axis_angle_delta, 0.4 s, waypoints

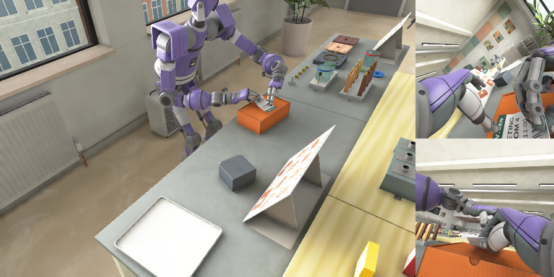R 492 50 113, 62 66 -42, 58 -3 81, 0, tips 15 41 123, 23 52 124, 6 52 124, -10 43 55. L 590 21 139, 27 -50 -82, -38 73 -57, 88, tips 15 5 125, 23 -99 125, 7 -99 125, -10 -40 66. Base. Camera 1268 -1080 925, -57 54 -62, 71 70 -3

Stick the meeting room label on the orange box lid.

right position: 0.0 0.1 0.0; rotation: 0.55 0.30 0.78 0.1; thumb: 0.1 0.9 -0.3; index: -0.1 -0.5 -0.2; middle: -0.1 -0.5 -0.2; ring: 0.0 0.0 0.0
left position: 0.0 0.0 -0.3; gripper: 8.8; thumb: 0.0 0.0 0.0; index: 0.0 0.1 0.0; middle: 0.0 0.0 0.0; ring: 0.0 0.0 -0.1
base: 0.0 0.0 0.0
